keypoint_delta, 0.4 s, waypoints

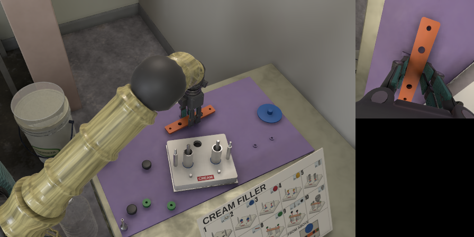R 50 1097 915, 0 100 0, 54 0 -84, 39. Base. Camera 1132, 0 77 64, 100 0 0

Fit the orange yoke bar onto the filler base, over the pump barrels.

R501497498506500491494500511 B500500500
